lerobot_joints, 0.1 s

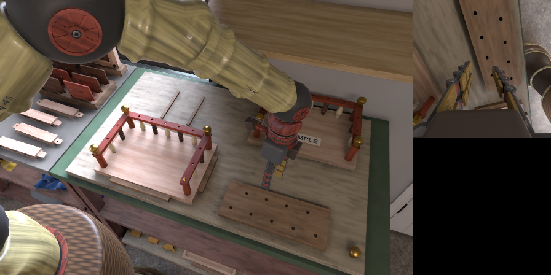R joints 61 23 31 81 0 45 58, 332 -536 942, -1 1 -100, -88 47 1, 42. Torso joints 252. Camera -93 -439 1623, 62 11 -77, 11 -99 -5
{"j1.pos": 60.6, "j2.pos": 23.3, "j3.pos": 30.8, "j4.pos": 81.1, "j5.pos": -0.3, "j6.pos": 45.3, "j7.pos": 57.7, "grip.pos": 32, "t1.pos": 251.8}

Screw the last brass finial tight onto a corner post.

{"j1.pos": 64.0, "j2.pos": 26.2, "j3.pos": 30.0, "j4.pos": 78.1, "j5.pos": -0.8, "j6.pos": 45.7, "j7.pos": 45.1, "grip.pos": 32, "t1.pos": 251.8}
